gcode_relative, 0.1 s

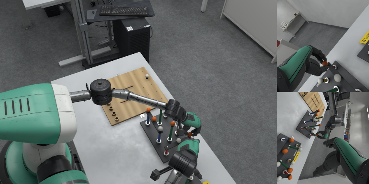R 540 -309 328, 46 -27 -84, 31 94 -13, 96, tips 15 -12 123, 21 106 124, 4 106 125, -13 107 122, -28 104 102. L 685 -124 129, 0 0 -100, -94 35 0, 12, tips 16 -32 124, 24 -60 125, 6 -59 126, -10 -43 56, -22 -41 51. Base. Camera 180 -571 1211, 29 56 -78, 89 -45 1

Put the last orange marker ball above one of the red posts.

T2 G91 G1 X-0.5 Y-0.2 Z-2.4 A0.0 B0.0 C0.0 S0.6
